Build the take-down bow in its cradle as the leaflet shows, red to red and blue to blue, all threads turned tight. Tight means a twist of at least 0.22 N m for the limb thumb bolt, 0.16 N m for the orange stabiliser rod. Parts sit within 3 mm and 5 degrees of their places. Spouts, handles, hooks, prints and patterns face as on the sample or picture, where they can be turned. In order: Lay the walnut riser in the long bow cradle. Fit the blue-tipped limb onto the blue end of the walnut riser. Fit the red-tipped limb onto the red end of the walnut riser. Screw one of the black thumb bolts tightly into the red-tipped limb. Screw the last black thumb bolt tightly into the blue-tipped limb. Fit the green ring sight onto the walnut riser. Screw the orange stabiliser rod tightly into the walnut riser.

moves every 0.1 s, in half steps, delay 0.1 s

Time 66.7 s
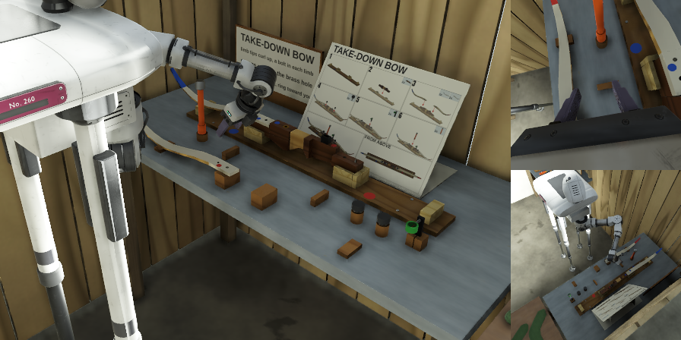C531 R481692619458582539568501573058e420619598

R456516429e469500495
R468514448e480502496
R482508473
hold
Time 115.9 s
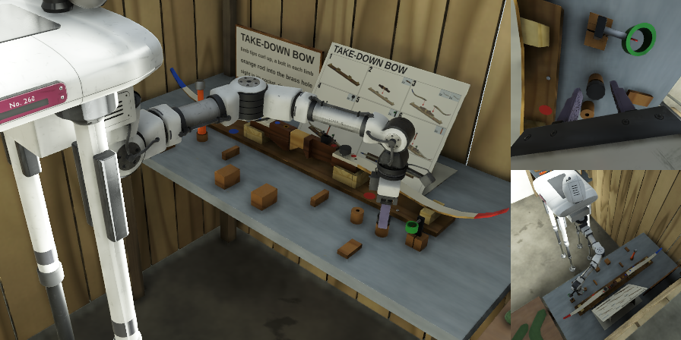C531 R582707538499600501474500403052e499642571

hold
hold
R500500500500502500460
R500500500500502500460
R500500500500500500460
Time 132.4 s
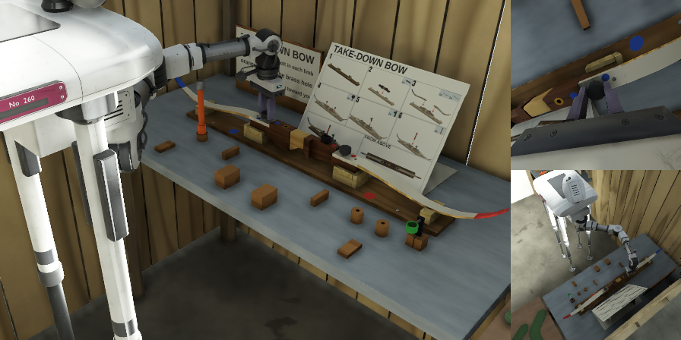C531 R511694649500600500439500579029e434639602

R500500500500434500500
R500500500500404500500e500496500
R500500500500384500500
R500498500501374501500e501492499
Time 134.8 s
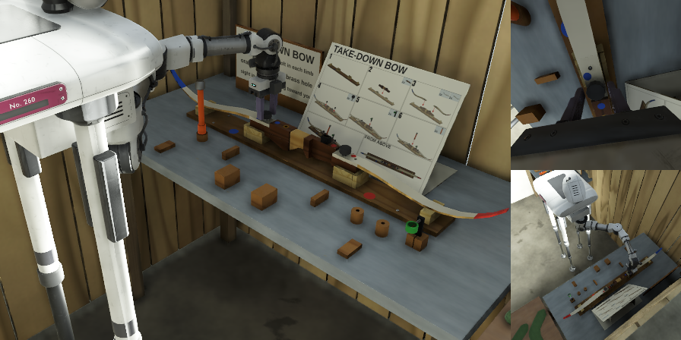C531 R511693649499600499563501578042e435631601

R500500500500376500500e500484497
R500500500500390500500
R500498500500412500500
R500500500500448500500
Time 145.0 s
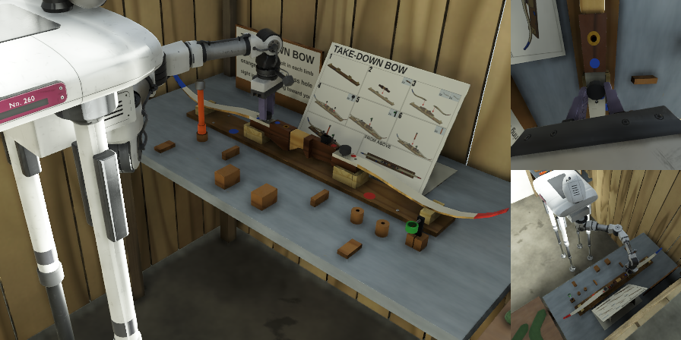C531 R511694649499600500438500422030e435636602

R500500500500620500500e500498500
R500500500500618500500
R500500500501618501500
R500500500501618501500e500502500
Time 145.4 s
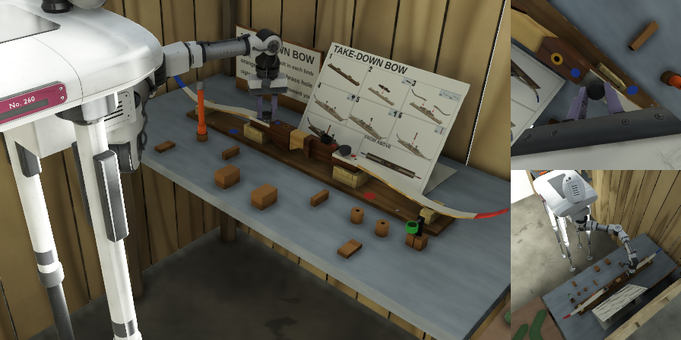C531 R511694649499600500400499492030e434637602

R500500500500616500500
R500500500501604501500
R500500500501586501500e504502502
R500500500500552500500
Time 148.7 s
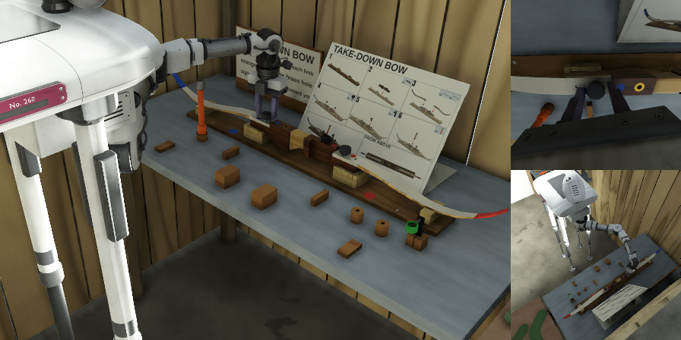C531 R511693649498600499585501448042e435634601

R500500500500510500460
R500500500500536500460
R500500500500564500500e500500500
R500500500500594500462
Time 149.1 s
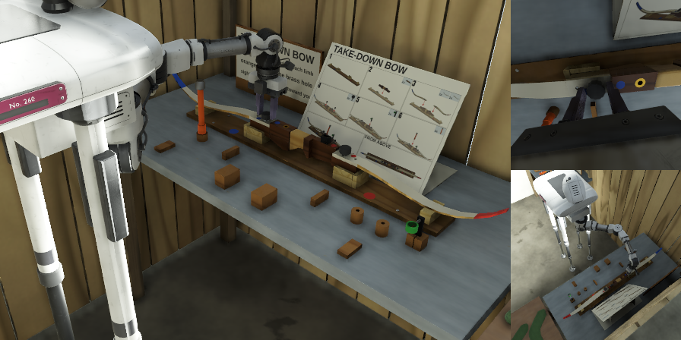C531 R511693649498600499576501435032e435635602

R500500500500612500500e501504501
R500500500500622500500
R500500500500624500500e501502501
R500500500500624500500
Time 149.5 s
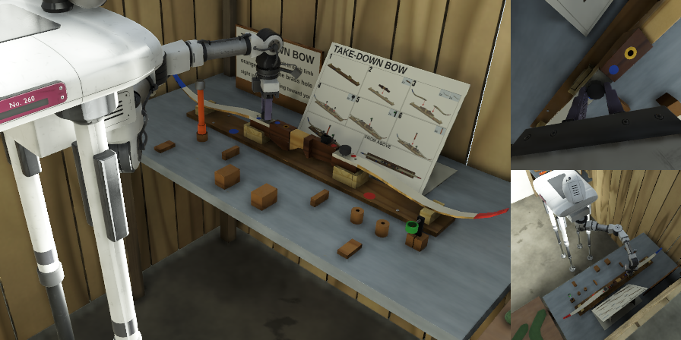C531 R511693649498600500509500400030e435635602

R500500500500626500500e501500501
R500500500500626500500
R500500500500624500500e501500501
R500500500499624501500
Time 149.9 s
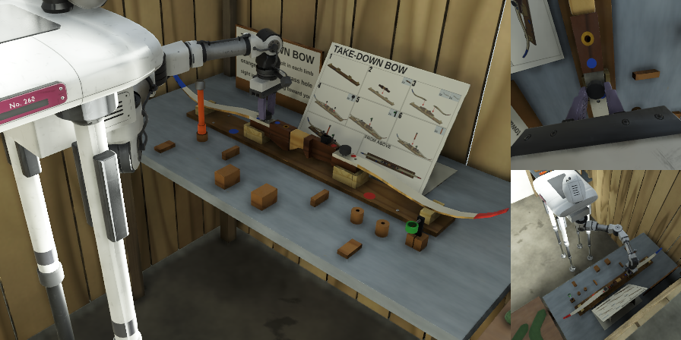C531 R511693649499600501430500429030e435636602

R500500500499622501500
R500500500500608500500e501500501
R500500500500588500500
R501500499500556500500
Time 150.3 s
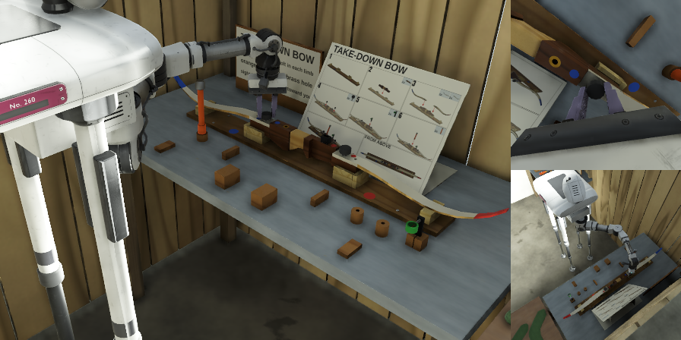C531 R511693649499600501400499497031e435637602

hold
R500500500500508500500
R500500500
hold
R500500500500504500514
hold
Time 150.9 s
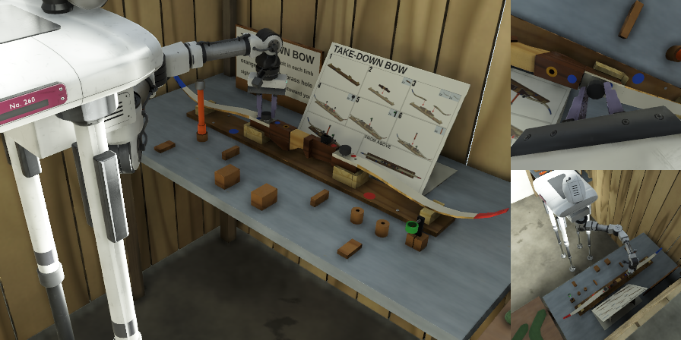C531 R511693649499600501401499514030e435637602

hold
hold
hold
hold
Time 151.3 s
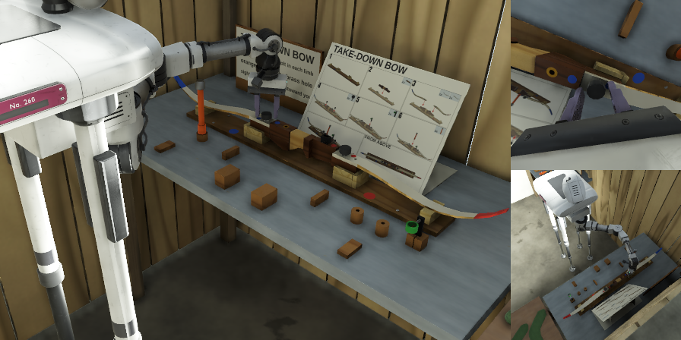C531 R511693649499600501401499515044e435637602

R500488500
R500466500
R510448484497492497500
R530444455495476494500
R553460424491458492500e509480498
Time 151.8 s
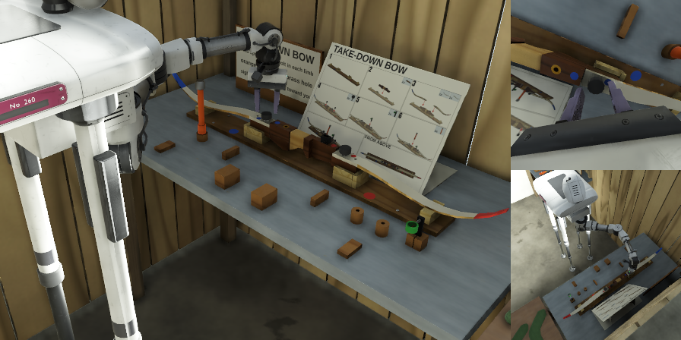C531 R511688648500600500401500514044e435635602

R571480400488444489500e510492499
R579500384487436488500e511502501
R581506380487434488500e514510501
R582504382485434486500e516508500
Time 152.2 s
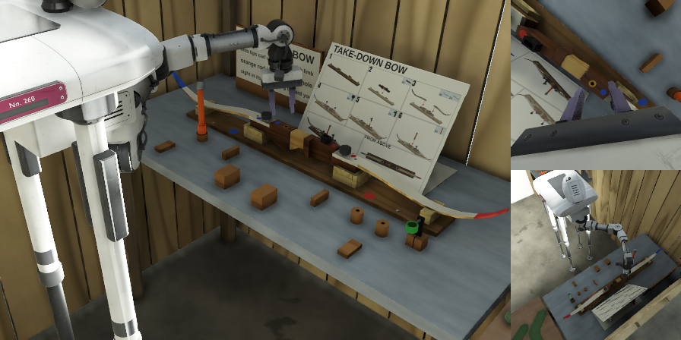C531 R524683630508600495403506478044e436633601

R584504383487434485500e520506498
R584504383487432485500e527502497
R584504383485432486500e539500495
R582502385485434486500e547496493
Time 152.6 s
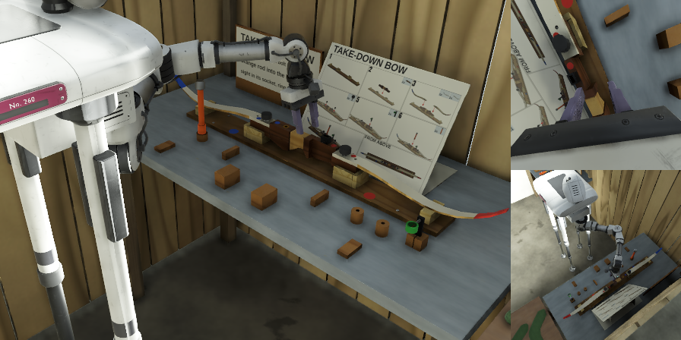C531 R541684606520598493424512437044e440634601

R582504385485434486500e550494490
R582502387487432485500e562486485
R582504387485432486500e571486480
R582504387485434486500
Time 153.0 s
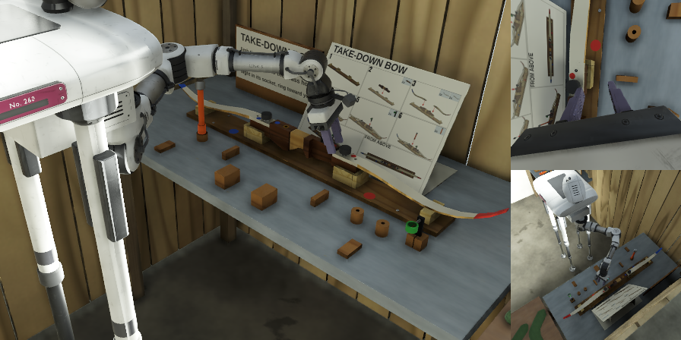C531 R558684583532595497461510408044e451632599

R581504386487434488500
R579506387490432485500e599486455
R579508390494432484500e607484443
R579514393497432484500e615486428
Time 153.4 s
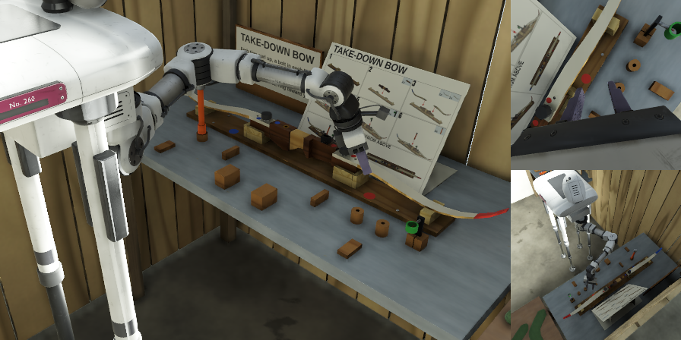C531 R575685561540591507507504400044e469630592

R577516394502432485500e625494408
R574518397507434486500e624504393
R568518405507438486500e615510382
R556516421505448488500e592510389
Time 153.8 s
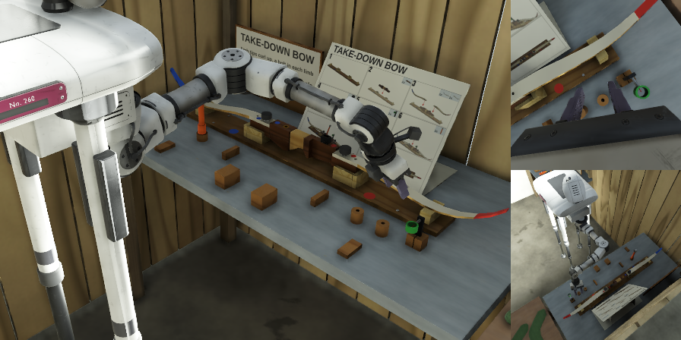C531 R591688540542586528552502414044e494628575

R542510442505462490500
R525504465503476495500
R510504484
hold
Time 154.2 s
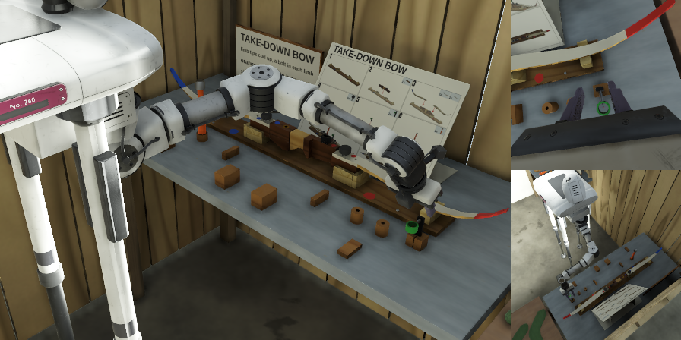C531 R600691527537583542574501433044e508631557

hold
hold
R507512507
R513526515501502499500
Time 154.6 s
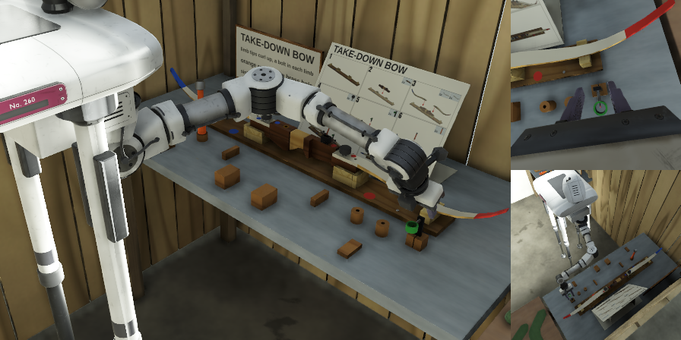C531 R601691526537582543575501433044e508631556

R517542519
R516550518
R511550512500502500500e503526500
R504544504e501516499
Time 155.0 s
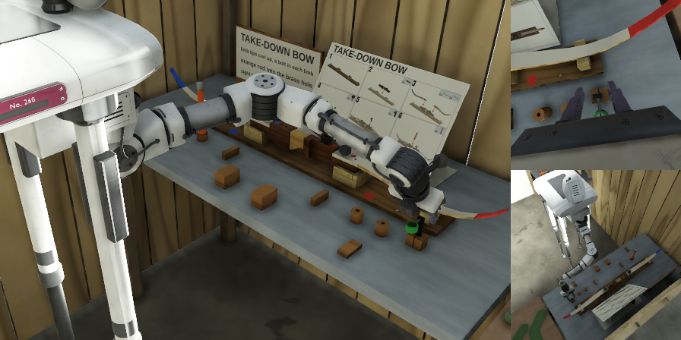C531 R603698530538582543574501433044e509636556

R503532500
R500526500
R500514500
hold
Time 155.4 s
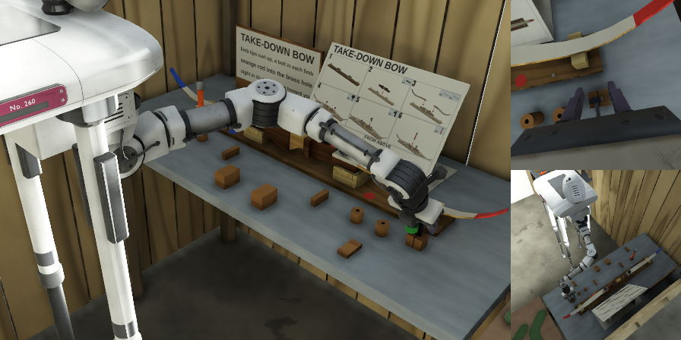C531 R604705530538582543573501432044e510639555

R500500500
hold
hold
R500500500500500500460
R500500500500500500460
R500500500500500500460
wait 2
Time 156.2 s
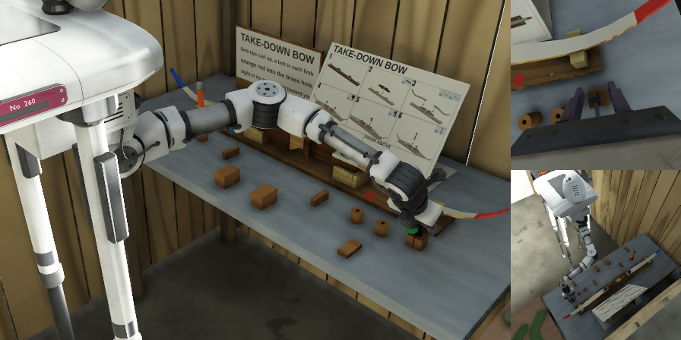C531 R604706530538582543573501432039e510639555

R500500500500500500469
hold
hold
R500488500
R500468500
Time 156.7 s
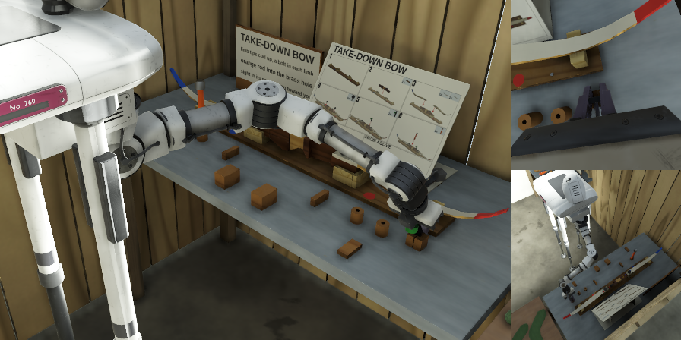C531 R604706530538582543573501432015e510639555

R500438500
R500412500e493454504
R490404516e485446516
R474416547499500501500e466446540
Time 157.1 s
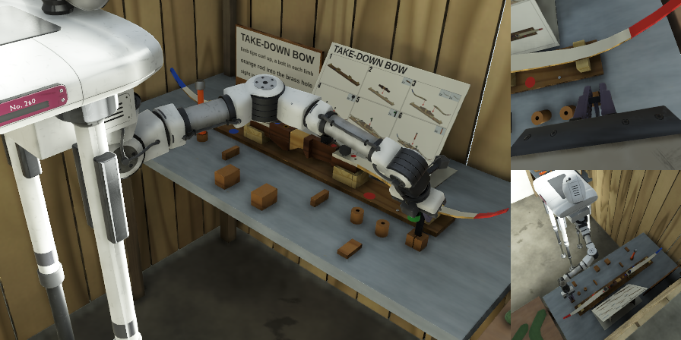C531 R604695530538582543573501432015e509634556

R457440578
R447460597
R444472603e429478579
R443476604499500501500e425480575
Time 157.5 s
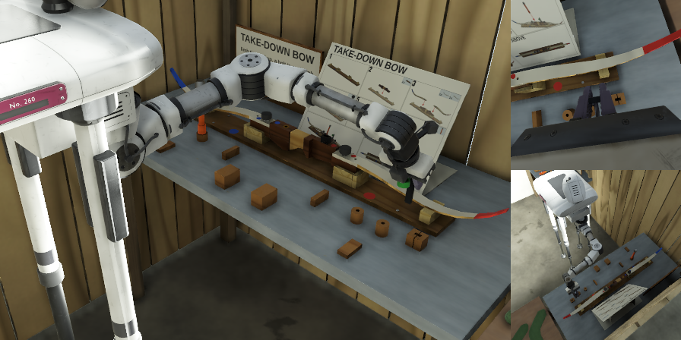C531 R596682543538582542573501432015e499626568

R443476604e421478567
R441476605e421484562
R443476604499500501500e419486556
R443474604e419488550
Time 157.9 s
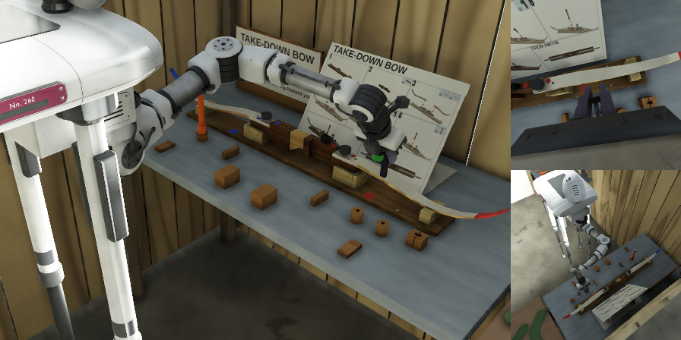C531 R584677564538583541573501432015e483622582

R444478606e417490544
R442480607e418494540
R441488605500500503500e419496535
R441494605e420500531
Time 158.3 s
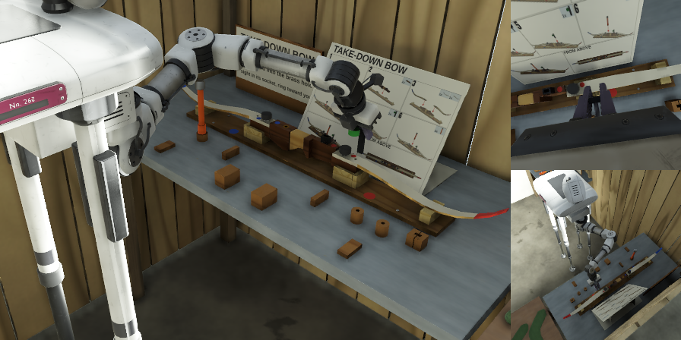C531 R573673585537583541573500432015e466620591

R443500604e420508528
R446502602500500500500e428512524
R454504586e441512518
R465502563e458506510
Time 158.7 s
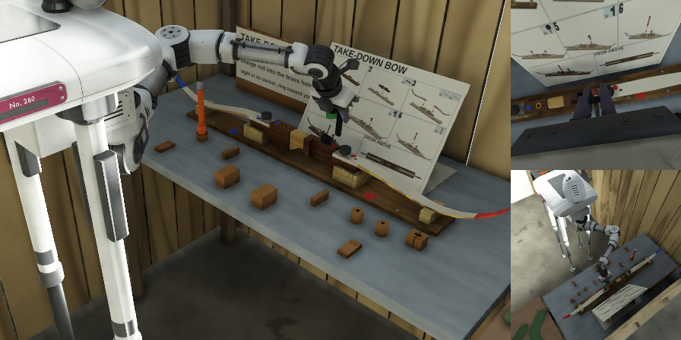C531 R561672606537584540573501432015e451621597

R479502537
R490500516
hold
R500500500
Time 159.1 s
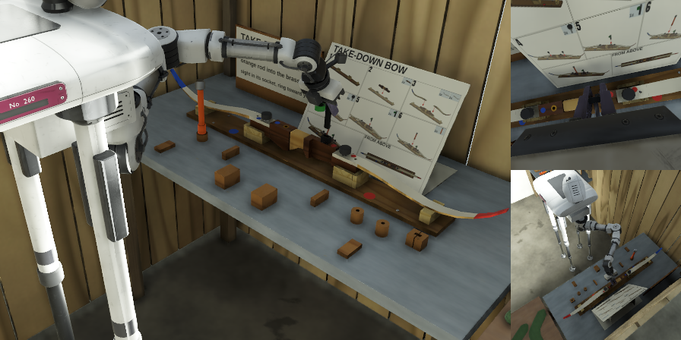C531 R555672615537584540573501432015e445622598

hold
R500504500
R501518501
R501532501
R503534500
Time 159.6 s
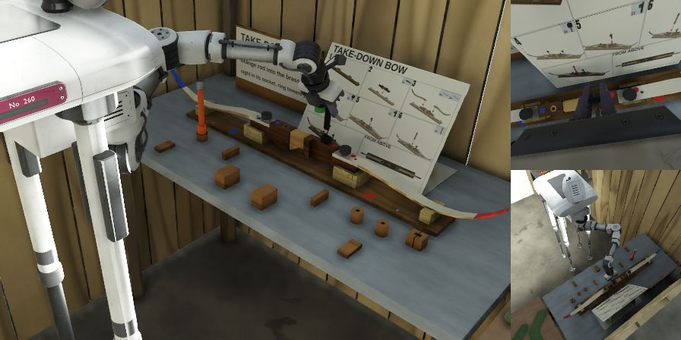C531 R555675615536584540573501432015e445623599

R500528500
R499520499
R500518500
hold
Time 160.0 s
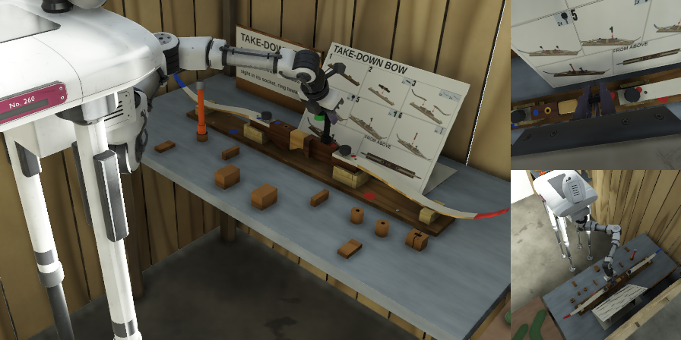C531 R556679615537584540573501432015e445626599

R500514500
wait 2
R500524500e499506501
R500536500e501508501
R500548500
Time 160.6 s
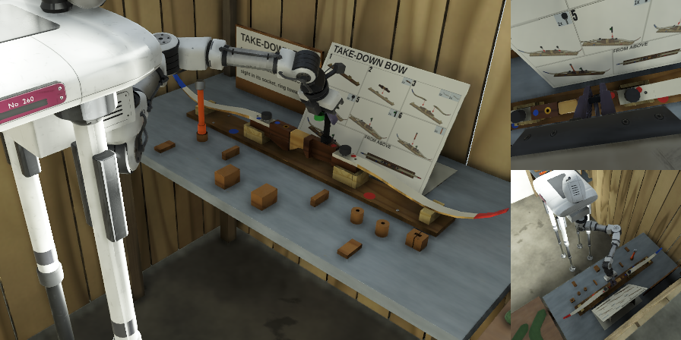C531 R556679615537584541573501432015e445626599

R500558500
R500558500
R500554500
R500546500
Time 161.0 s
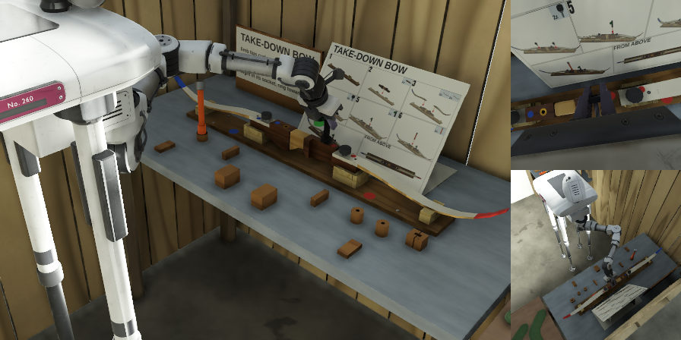C531 R556684615538583541573501432015e445628600

hold
R500548500
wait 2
R501536501
R501524501497498503500
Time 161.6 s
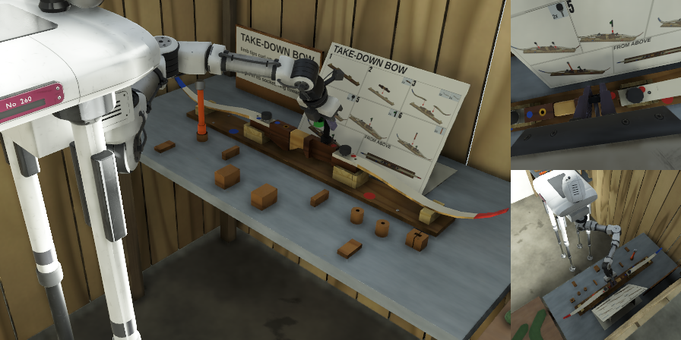C531 R556684615538583542573501432015e445629600

R500512503e501496499
R501502501e499492499
R501500501
R500498500500500500500
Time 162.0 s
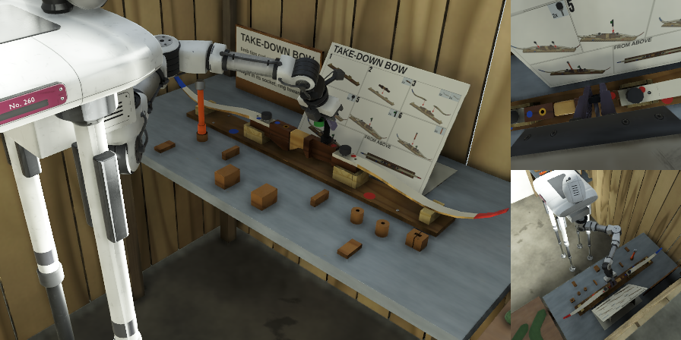C531 R556684615537584541573501432015e445628599

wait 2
R500500500500500500540
R500500500500500500540
R500500500500500500540
R500500500500500500540
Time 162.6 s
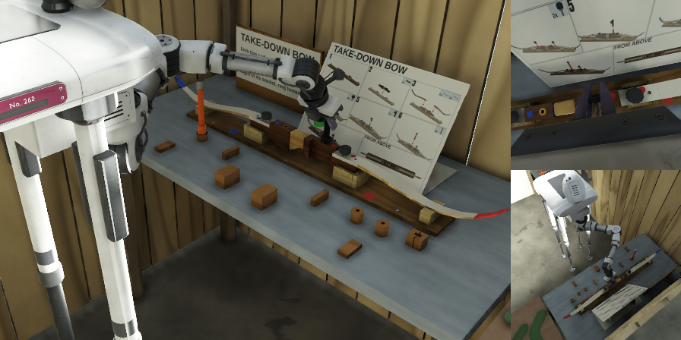C531 R556684615537583541574501432015e445628599

R500500500500500500537
hold
hold
hold
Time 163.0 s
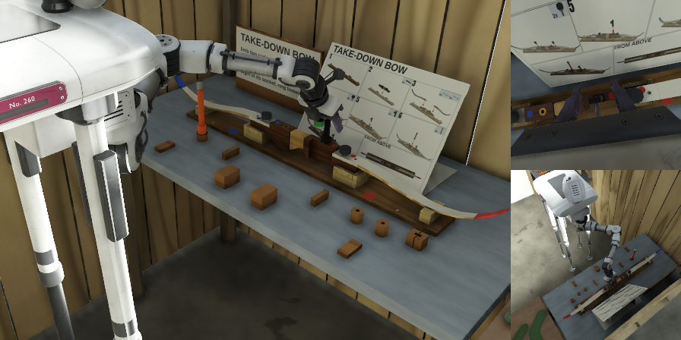C531 R556684615537583541573501432055e445628599

R500496500
R497478497
R491454492
R485422486e483458493
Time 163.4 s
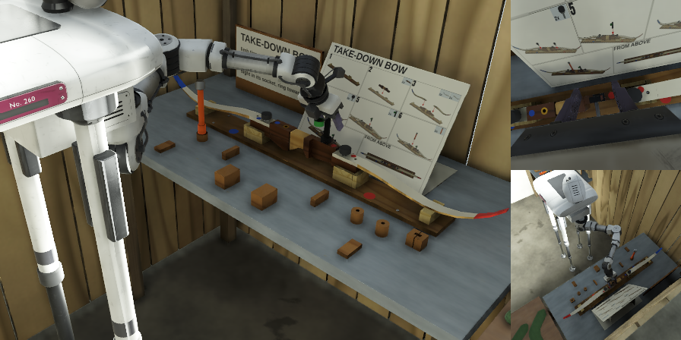C531 R555681615537583541573501432056e445627599

R474406486497496500500e478446490
R446420505492484499500e459456493
R413450532486470502500e439474498
R392478553480460502500e428488500
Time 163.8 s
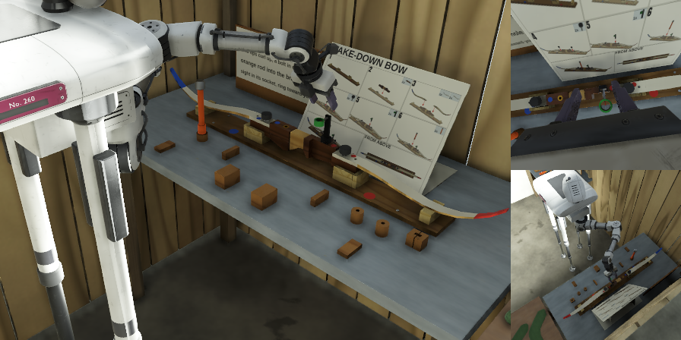C531 R547665614534585541578498438056e440618598

R387492557479456503500e426492498
R384500560477454501500e428498497
R384500560477454501500e429502496
R384500560477452501500e434504495
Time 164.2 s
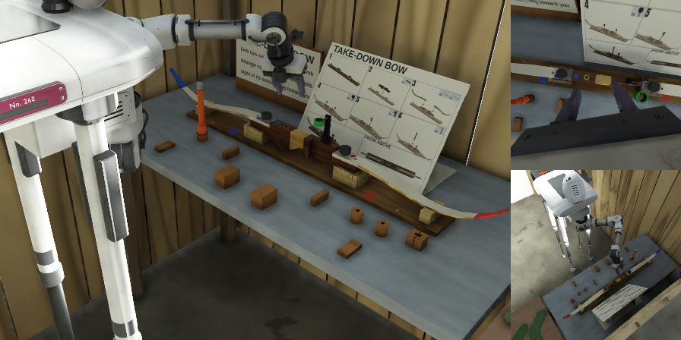C531 R524663626522591536593492465056e424616598

R386500558477454504500e440504492
R387500560479454503500e443502489
R387500560479454503500e447502488
R386498558479454503500e453502489
